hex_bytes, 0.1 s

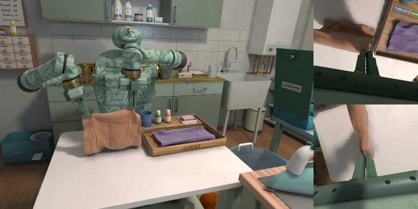R -272 303 739, 28 96 10, 32 1 -95, 5. L -93 279 794, 0 100 1, 95 0 32, 4. Base. Camera 495, 1 32 95, 100 -4 0

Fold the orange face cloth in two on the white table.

7D28A289F800800800FFF75B8028A1800800800FFF800800800
